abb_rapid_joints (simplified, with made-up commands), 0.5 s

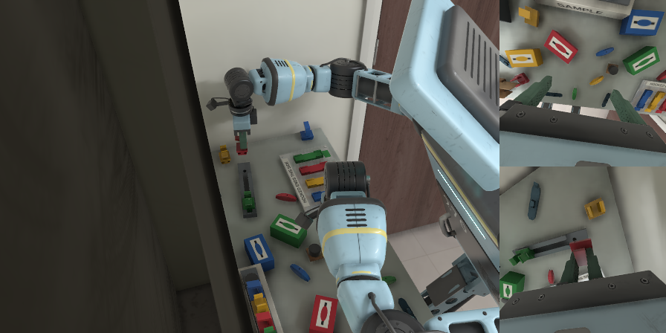R joints 71 67 -37 82 73 -98 14, 489 -546 108, 1 0 -100, -14 -99 0, 16. L joints 113 2 -83 104 -89 97 -78, 359 -69 189, 0 0 -100, 0 -100 0, 110. Torso joints 428. Base. Camera 599 478 1012, -9 -71 -70, -98 18 -6
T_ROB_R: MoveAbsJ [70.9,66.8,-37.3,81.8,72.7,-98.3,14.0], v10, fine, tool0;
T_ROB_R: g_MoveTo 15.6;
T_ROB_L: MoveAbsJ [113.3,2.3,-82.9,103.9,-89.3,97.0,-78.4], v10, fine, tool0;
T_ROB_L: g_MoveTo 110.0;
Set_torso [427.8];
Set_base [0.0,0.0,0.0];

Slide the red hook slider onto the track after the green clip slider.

T_ROB_R: MoveAbsJ [66.8,65.1,-38.4,79.9,71.2,-92.8,10.7], v100, fine, tool0;
T_ROB_R: g_MoveTo 9.8;
Set_base [0.1,0.0,0.0];
